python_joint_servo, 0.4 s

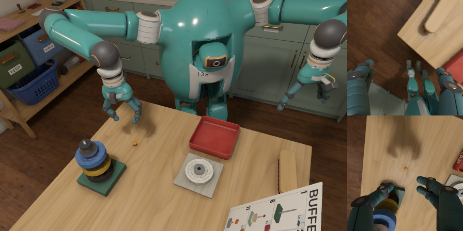R joints 102 104 -86 121 -72 86 146, 346 -377 151, 1 0 -100, 31 95 0, 48, tips 0 -33 145, 12 32 146, -12 32 147. L joints 89 64 -61 105 -82 99 -29, 445 198 150, 0 0 -100, 0 -100 0, 126, tips 0 75 145, 12 -74 147, -12 -74 147. Torso joints 483. Base. Camera 919 -295 690, -70 10 -71, 21 97 -8
right.servo_j([1.778, 1.807, -1.506, 2.116, -1.265, 1.496, 2.544])
right.gripper.move(0.048)
right.move_thumb(0.000, -0.033, 0.145)
right.move_index(0.012, 0.032, 0.146)
right.move_middle(-0.012, 0.032, 0.147)
left.servo_j([1.554, 1.115, -1.057, 1.824, -1.423, 1.727, -0.504])
left.gripper.move(0.126)
left.move_thumb(0.000, 0.075, 0.145)
left.move_index(0.012, -0.074, 0.147)
left.move_middle(-0.012, -0.074, 0.147)
torso.move(0.483)
base.move(0.000, 0.000, 0.000)

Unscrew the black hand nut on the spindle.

right.servo_j([1.880, 1.746, -1.450, 1.813, -1.200, 1.717, 2.630])
right.move_thumb(0.000, -0.034, 0.146)
right.move_index(0.012, 0.033, 0.147)
left.servo_j([1.555, 1.115, -1.056, 1.824, -1.423, 1.728, -0.503])
